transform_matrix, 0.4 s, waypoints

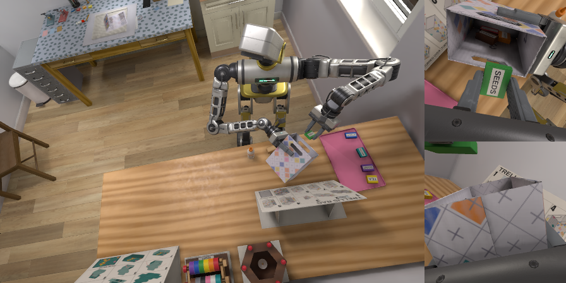R 461 123 157, 75 66 6, 46 -58 67, 80. L 402 186 223, 29 -36 -89, -78 -63 0, 34. Base. Camera 894 -71 1178, -42 -17 -89, -7 98 -16
right matrix: -0.478 0.458 0.750 0.461 0.473 -0.585 0.659 0.123 0.740 0.669 0.062 0.157; gripper: 0.080
left matrix: 0.559 -0.776 0.293 0.402 -0.688 -0.631 -0.358 0.186 0.463 -0.002 -0.886 0.223; gripper: 0.034
base: 0.000 0.000 0.000

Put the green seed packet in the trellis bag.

right matrix: -0.480 0.458 0.748 0.461 0.473 -0.583 0.661 0.123 0.739 0.671 0.063 0.158; gripper: 0.078
left matrix: 0.531 -0.790 0.306 0.427 -0.687 -0.613 -0.391 0.130 0.496 -0.003 -0.868 0.181; gripper: 0.033
